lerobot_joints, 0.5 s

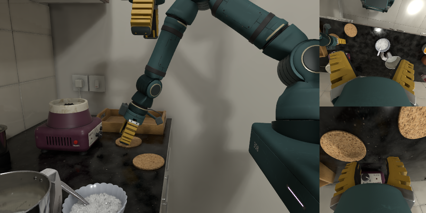R joints 4 44 -14 112 -63 -4 32, 578 -256 50, 42 11 -90, -27 96 0, 55. L joints -34 22 -2 99 -17 70 40, 465 0 369, 0 0 -100, 0 100 0, 87. Torso joints 226. Camera 396 463 343, 8 -97 -24, -100 -9 2
{"right_j1.pos": 4.1, "right_j2.pos": 43.9, "right_j3.pos": -14.2, "right_j4.pos": 111.7, "right_j5.pos": -62.9, "right_j6.pos": -3.8, "right_j7.pos": 31.7, "right_grip.pos": 63, "left_j1.pos": -33.5, "left_j2.pos": 22.4, "left_j3.pos": -1.7, "left_j4.pos": 99.5, "left_j5.pos": -17.4, "left_j6.pos": 69.9, "left_j7.pos": 39.6, "left_grip.pos": 100, "t1.pos": 225.5}

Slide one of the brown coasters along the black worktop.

{"right_j1.pos": 27.7, "right_j2.pos": 48.5, "right_j3.pos": 9.5, "right_j4.pos": 99.2, "right_j5.pos": -70.4, "right_j6.pos": 5.9, "right_j7.pos": 25.3, "right_grip.pos": 62, "left_j1.pos": -33.6, "left_j2.pos": 22.4, "left_j3.pos": -1.6, "left_j4.pos": 99.5, "left_j5.pos": -17.4, "left_j6.pos": 69.9, "left_j7.pos": 39.7, "left_grip.pos": 100, "t1.pos": 226.0}
